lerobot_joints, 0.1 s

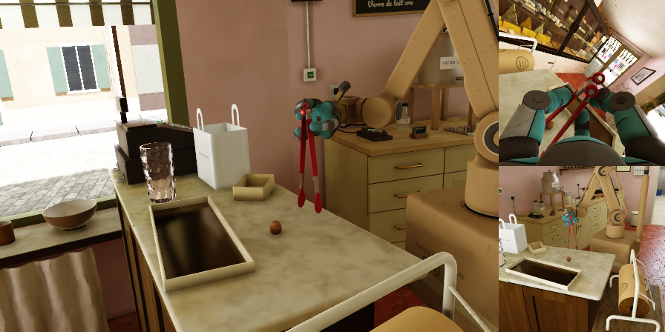R joints 51 21 152 89 89 -7, 443 -169 253, 79 61 -2, 61 -78 12, 27, tips 0 -28 119, 19 11 116, -19 11 117. Torso joints 198. Camera 747 740 410, -17 -95 -26, -98 19 -7
{"j1.pos": 51.3, "j2.pos": 20.6, "j3.pos": 151.8, "j4.pos": 88.8, "j5.pos": 89.2, "j6.pos": -6.8, "grip.pos": 21, "thumb_x.pos": 0.0, "thumb_y.pos": -28.3, "thumb_z.pos": 119.4, "index_x.pos": 19.0, "index_y.pos": 11.0, "index_z.pos": 116.3, "middle_x.pos": -19.1, "middle_y.pos": 11.0, "middle_z.pos": 116.6, "t1.pos": 197.9}

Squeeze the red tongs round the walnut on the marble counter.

{"j1.pos": 45.2, "j2.pos": 19.1, "j3.pos": 152.7, "j4.pos": 88.8, "j5.pos": 81.0, "j6.pos": -6.6, "grip.pos": 9, "thumb_x.pos": 0.0, "thumb_y.pos": -21.6, "thumb_z.pos": 116.4, "index_x.pos": 16.1, "index_y.pos": 9.2, "index_z.pos": 114.5, "middle_x.pos": -16.3, "middle_y.pos": 9.3, "middle_z.pos": 114.8, "t1.pos": 197.9}
